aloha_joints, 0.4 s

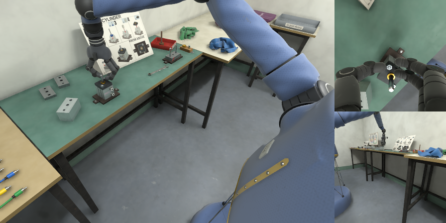R joints 121 18 -125 74 -74 34 -62, 930 -152 892, 1 0 -100, -92 -40 -1, 19, tips 0 -22 159, 15 20 160, -15 20 160. Torso joints 444. Base. Camera 276 383 1420, 34 -64 -69, -87 -50 4
[2.110, 0.310, -2.190, 1.284, -1.293, 0.598, -1.081, 0.13, 0.000, -0.022, 0.159, 0.015, 0.020, 0.160, -0.015, 0.020, 0.160, 0.444, 0.000, 0.000, 0.000]

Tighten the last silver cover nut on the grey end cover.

[2.132, 0.288, -2.250, 1.282, -1.240, 0.641, -1.441, 0.08, 0.000, -0.018, 0.158, 0.015, 0.017, 0.160, -0.015, 0.017, 0.160, 0.444, 0.000, 0.000, 0.000]
